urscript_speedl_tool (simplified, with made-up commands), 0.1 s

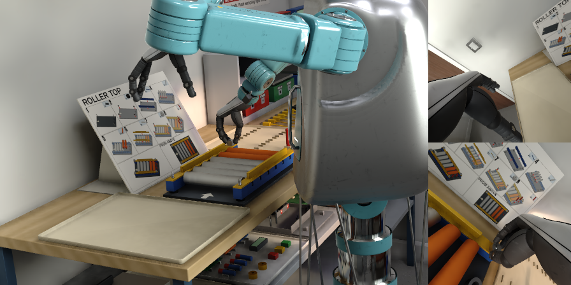R 8 555 2082, 0 100 0, -85 0 52, 16, tips 15 31 124, 21 62 125, 3 61 124. L -128 287 1497, 0 100 0, 99 0 -16, 96, tips 15 12 123, 21 -106 124, 4 -106 125. Base. Camera 623, -2 26 97, 100 8 0

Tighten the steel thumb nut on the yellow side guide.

right: speedl(in_tool([0.002, 0.004, 0.000, -0.01, 0.02, 1.25]), a=5)
right: rq_move(252)
right: set_thumb([-0.001, -0.011, 0.011])
right: set_index([0.000, 0.008, 0.010])
right: set_middle([0.000, 0.000, 0.000])
left: speedl(in_tool([0.000, 0.000, 0.000, 0.00, 0.00, 0.00]), a=5)
left: rq_move(0)
left: set_thumb([0.000, 0.000, 0.000])
left: set_index([0.000, 0.000, 0.000])
left: set_middle([0.000, 0.000, 0.000])
set_base([0.000, 0.000, 0.00])
